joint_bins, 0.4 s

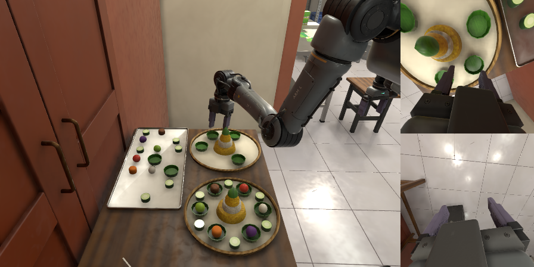R joints 0 0 16 100 -1 -100 -14, 419 -348 851, 0 0 -100, 0 -100 0, 94. L joints 6 13 4 92 22 -104 101, 438 408 864, -9 12 -99, 78 62 0, 59. Torso joints 525. Base. Camera -469 709 1462, 81 -20 -55, -24 -97 0

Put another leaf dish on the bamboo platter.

129 128 128 128 128 128 128 255 125 132 175 124 115 135 80 181 128 128 128 128
